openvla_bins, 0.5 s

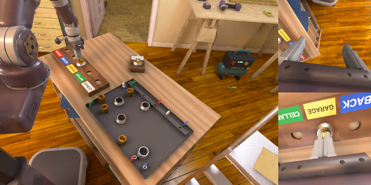R -371 -219 1022, -8 65 75, -67 -60 45, 5. L -633 -218 728, -7 65 76, -99 4 -13, 94. Base. Camera 1555, 7 -65 -76

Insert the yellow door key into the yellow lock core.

127 133 134 128 128 128 1 128 128 128 128 128 128 255 128 128 128
